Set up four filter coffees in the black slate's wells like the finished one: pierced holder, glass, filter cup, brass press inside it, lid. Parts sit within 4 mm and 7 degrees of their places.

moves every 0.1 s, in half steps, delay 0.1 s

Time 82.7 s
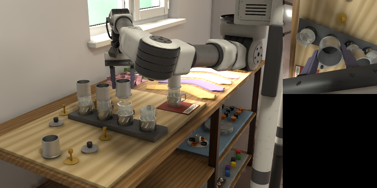C519 R480590521499600500400499504052e505544435

hold
R501508516
R502518532
R503530535
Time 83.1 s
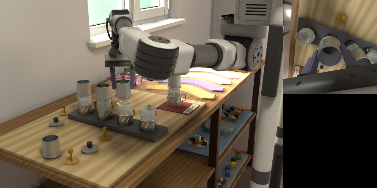C519 R481591523499600500400499504052e504544436

R502536523
R502534510
R501526503502500501512
R499516502
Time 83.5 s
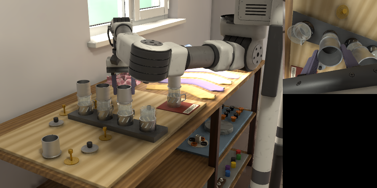C519 R481598528499600500400499504052e501547440

R500508500
R500502500
hold
hold
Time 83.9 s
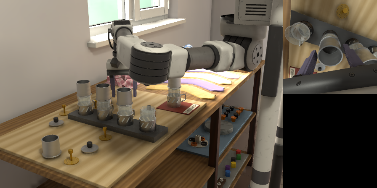C519 R481600528499600500400499504064e501548439

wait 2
R500482500
R498462499500500500507
R492444494
R481440484
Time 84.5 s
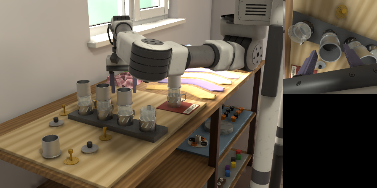C519 R481595528499600500400499504064e501546439

R452458462
R424484442
R403512425
R395530419
